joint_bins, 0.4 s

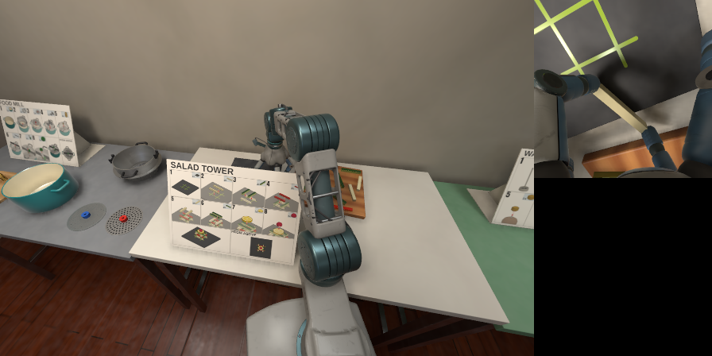R joints 4 -12 33 86 0 61 95, 662 48 39, 0 0 -100, 5 -100 0, 80, tips 0 -50 157, 114 0 146, 0 49 157, -114 0 146. Torso joints 595. Base. Camera 21 154 670, 70 -8 -71, -12 -99 0

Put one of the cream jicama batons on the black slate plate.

127 129 122 123 128 140 128 104 128 128 128 125 128 130 128 128 128 131 128 130 128 128 128 128
